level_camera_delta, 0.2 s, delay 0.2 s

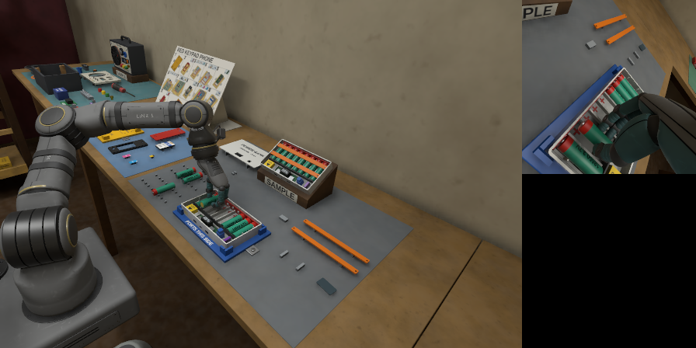R -95 465 634, -21 97 14, 64 25 -72, 13, tips 11 25 104, 20 51 105, 5 51 106. Base. Camera 508, 3 52 86, 100 -6 0

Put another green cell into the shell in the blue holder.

R502506502505500494487t501509498i499497498m500494498 B500500500
